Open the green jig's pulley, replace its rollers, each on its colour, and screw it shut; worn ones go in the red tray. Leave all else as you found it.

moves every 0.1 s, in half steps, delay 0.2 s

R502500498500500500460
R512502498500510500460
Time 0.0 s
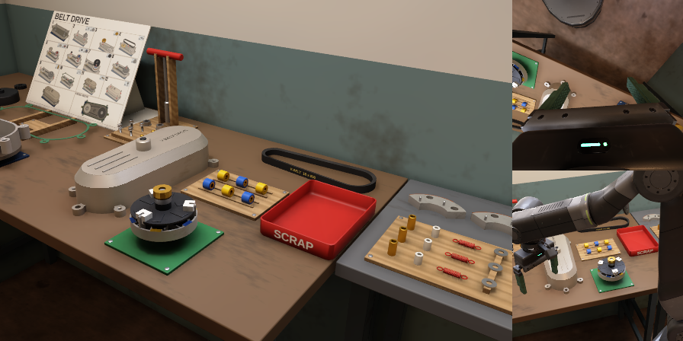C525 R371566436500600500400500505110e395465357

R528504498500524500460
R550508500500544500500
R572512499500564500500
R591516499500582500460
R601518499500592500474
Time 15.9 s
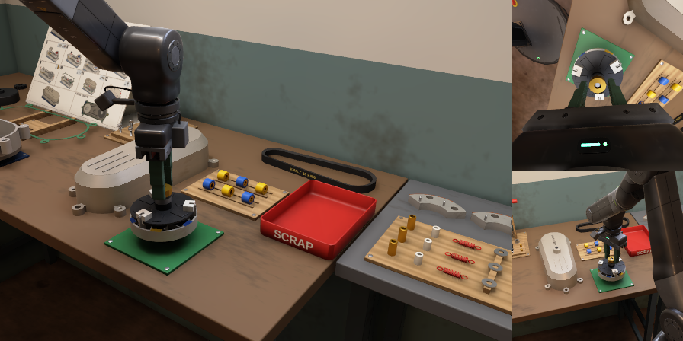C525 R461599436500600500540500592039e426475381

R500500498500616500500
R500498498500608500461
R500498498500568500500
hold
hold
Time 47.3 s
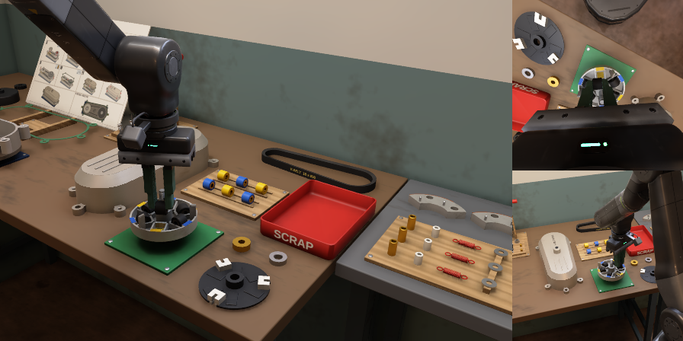C525 R466599428500600500401500510017e429473377

R616500540500522500500
R616500540500522498500
R616498540500522498500
R616498540502522498500
R616498540502522500500
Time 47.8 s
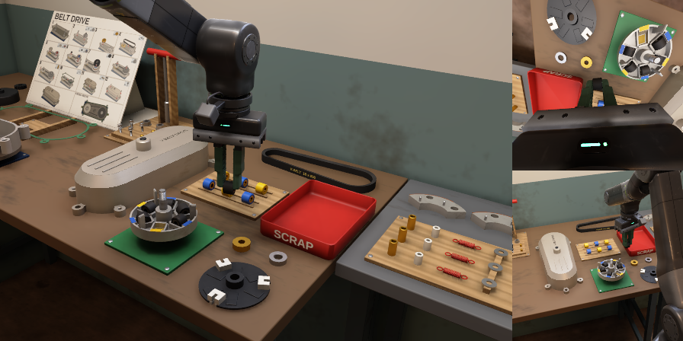C525 R496597439500600499404500530017e446484387

R614498540500522500500
R614502540500522498500
R610512539502522498500
R595542532502518498500
R574572525502514498500
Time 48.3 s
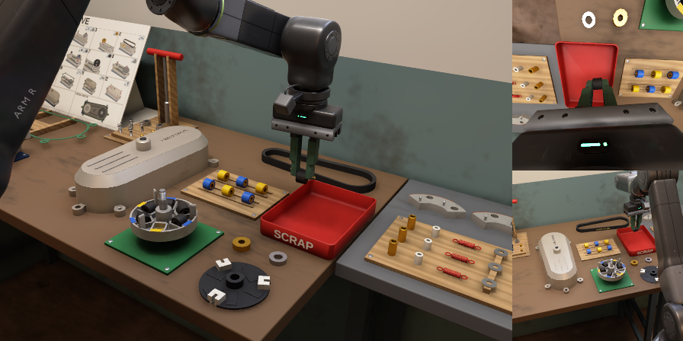C525 R528597450499600499413500549017e465504397

R542582515502508498500
R517574506
R502552500
R498532498500500500513
R498514498
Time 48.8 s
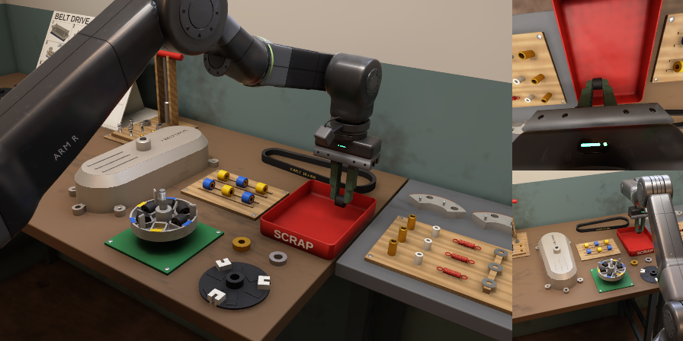C525 R542616455500600500418500557017e474521403

hold
hold
hold
hold
R498474500500500500506
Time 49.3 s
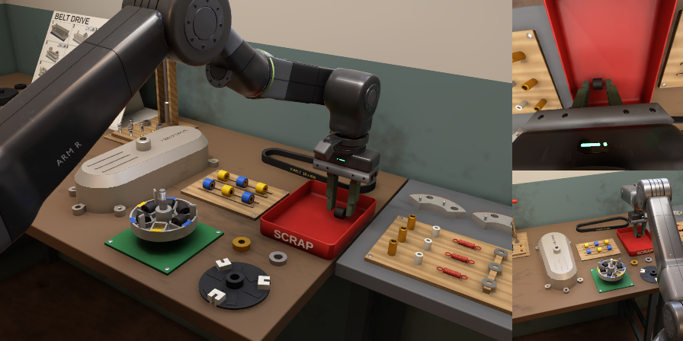C525 R542619455500600500418500557030e474523403

R494450501
R477432511
R455430524
R429452541
R410480550
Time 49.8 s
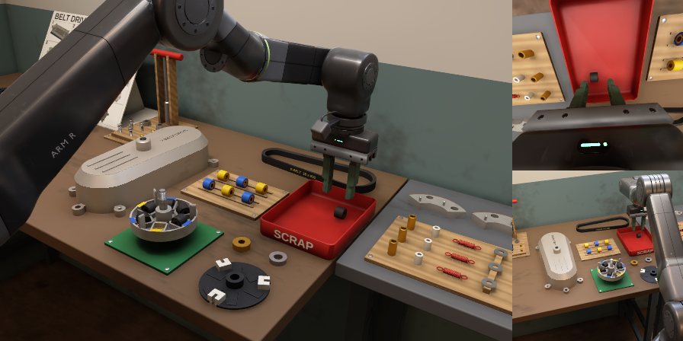C525 R537606458500600500418500557036e470516403

R402496555
R402500555
R406504554
R415514547
R445528529
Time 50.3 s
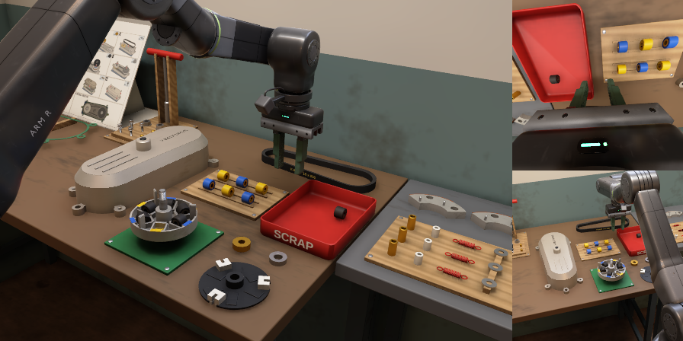C525 R512605473500600500418500557036e456510409

R477536511
R494524501
R498506498
R498498498
hold
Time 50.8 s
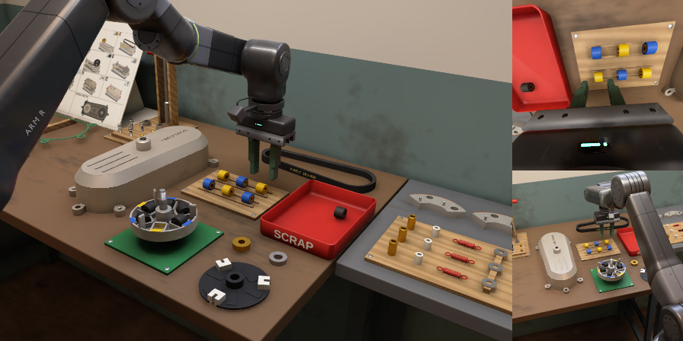C525 R505611477500600500418500557036e453513412

R498500498
R498512498
R496526499
R496532499
R496528499
R496516499
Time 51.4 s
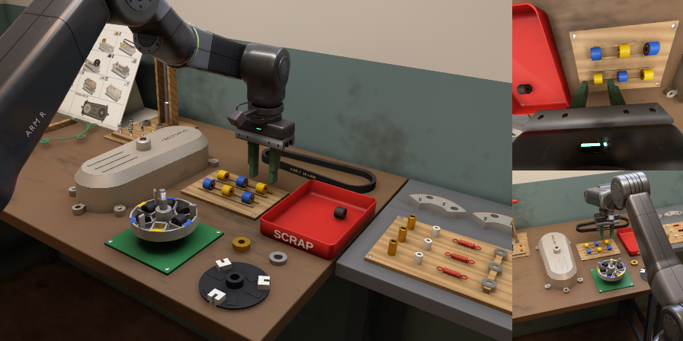C525 R505615477500600500418500557036e453515413

hold
hold
R500496498500500500464
hold
hold
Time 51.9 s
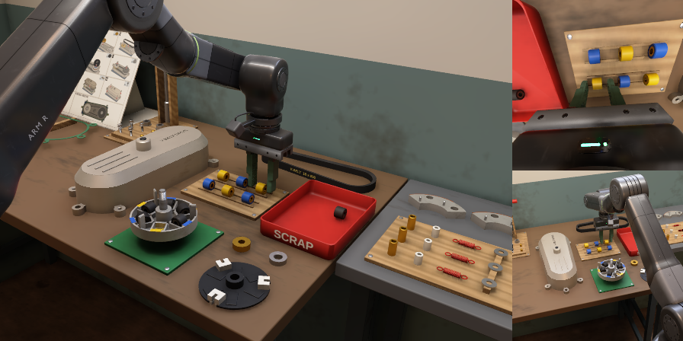C525 R505618477500600500418500557036e453516414

hold
hold
hold
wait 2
R498472498
R496440497
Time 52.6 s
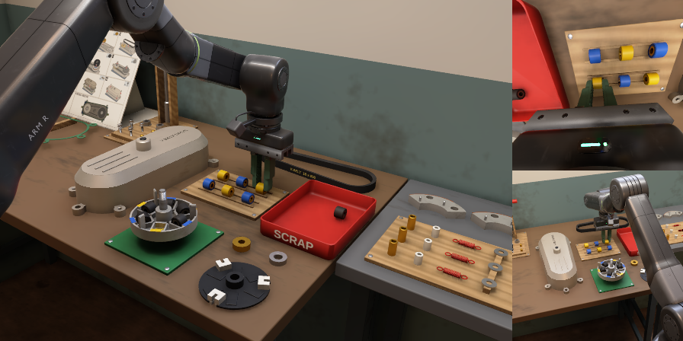C525 R505618477500600500418500557017e453516414

R491406491502498498500
R483392480500494500500
R462402456500486500500
R441428433500480500500
R425460415500476500500
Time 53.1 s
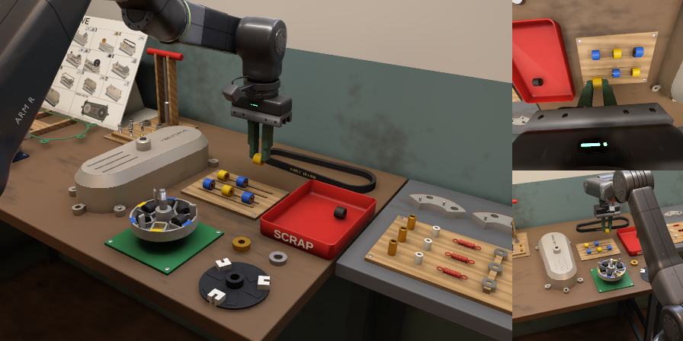C525 R501596473500600500415500552017e448501405

R418484408498472500500
R416496406498472500500
R415498404498472500500
R415500404500472500500
R416502406500472500500
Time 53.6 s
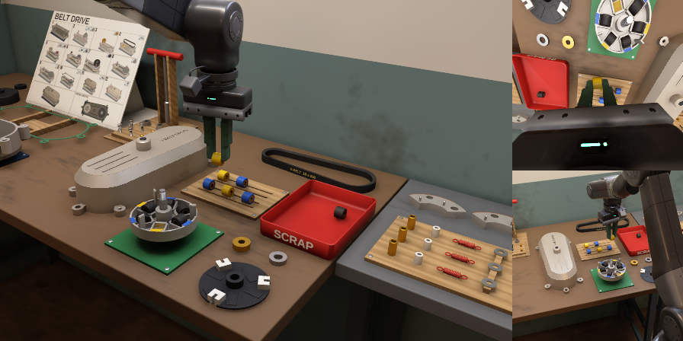C525 R479591448500600500404500529017e434480386

R422520411498474502500
R432540422498478502500
R458556451500486500500
R481560478500494500500
R495546495
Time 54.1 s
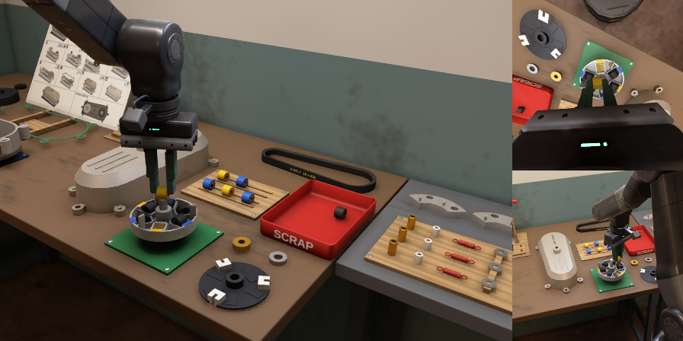C525 R461599428500600500400500508017e425472376

R500528500
R500518498
R500516498
R500516498
R498516498
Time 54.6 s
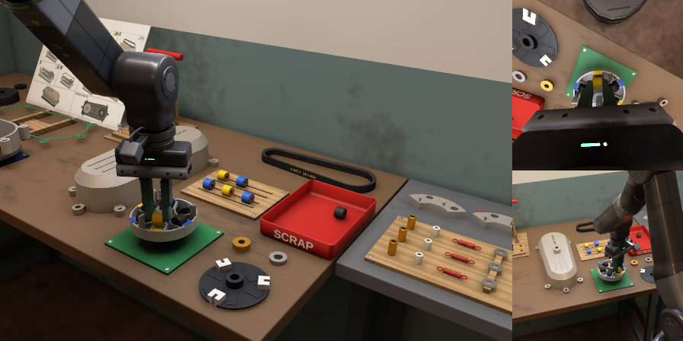C525 R460608427500600500400500507017e427476382

hold
R500502498
hold
hold
R500498498500500500510
R500498498500500500506
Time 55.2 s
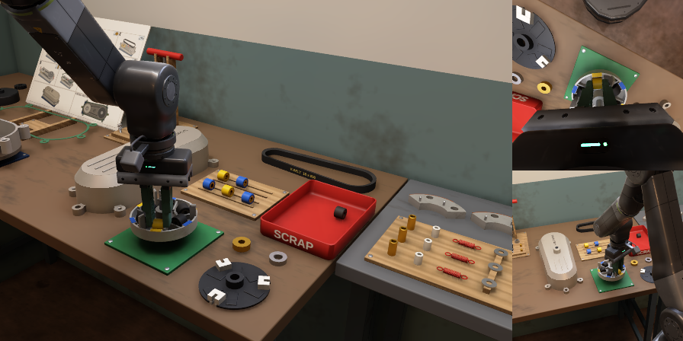C525 R460610427500600500400500508017e428477383

hold
hold
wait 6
R498496498
R500474498
R500452498500504500500
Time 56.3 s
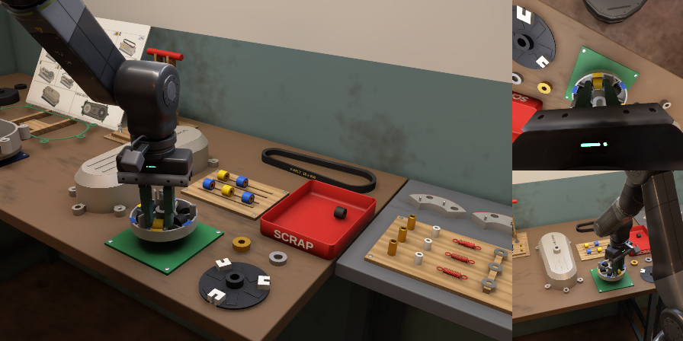C525 R461610427500600500400500508023e428476383

R494448501500522500500
R487454506500544500500
R481470512500564500500
R477486513500578500500
R475496513500584500500
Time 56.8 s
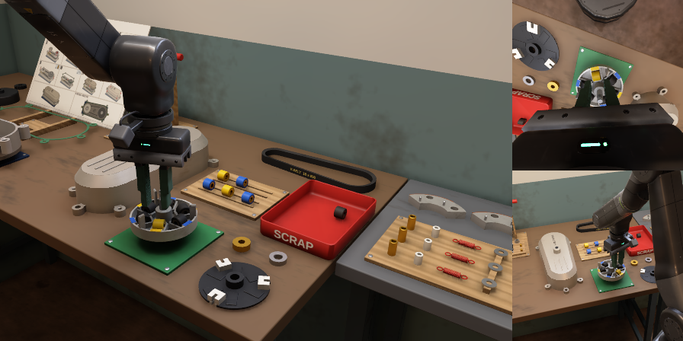C525 R458599429500600500407500537023e424472376

R475500513500584500500
R479510511500572500500
R485520508500556500500
R492528503500532500500
R498530500
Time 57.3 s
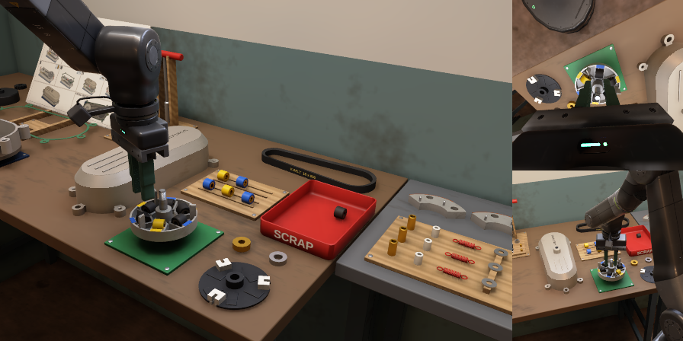C525 R453600432500600500448500586023e422473378

R499528496
R499526494500500500500
R499524496
R500520498500500500477
R500512498
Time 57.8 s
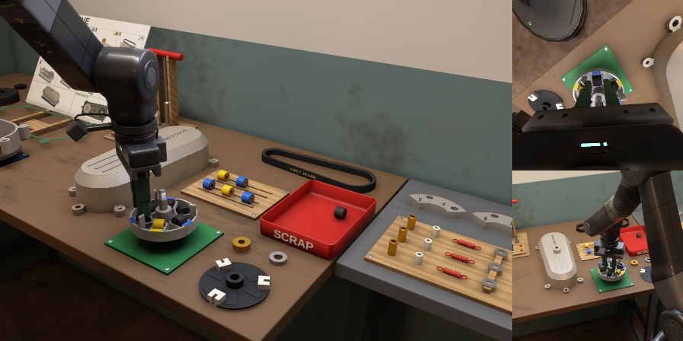C525 R453608432500600500457500590023e423476384

hold
hold
hold
hold
hold
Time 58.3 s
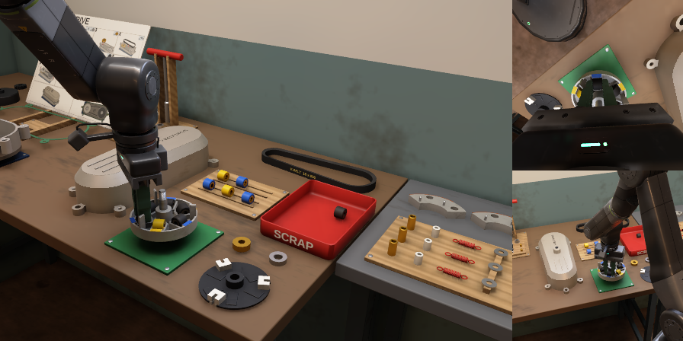C525 R453610432500600500456500590017e424477385

hold
R500486498
R500472498
R500460498
R502452500
R521434507500496500500
R548426516500490500500
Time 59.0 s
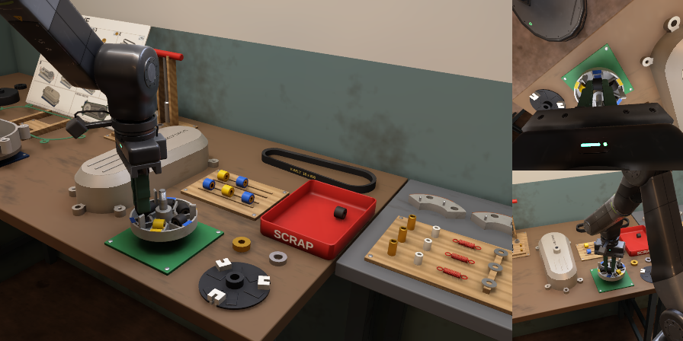C525 R453602432500600500456500590017e422474380

R582450528500484500500
R606486539500480500500
R619504545500478500500
R620506543500478500500
R618506542502478498500
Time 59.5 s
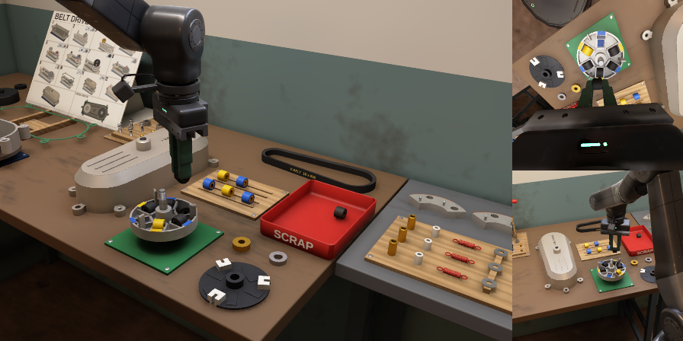C525 R476593441499600500443500582017e432477382

R618508542502478498500
R618506542500478498500
R618506542500478498500
R616510542502478500500
R612520540502480500500
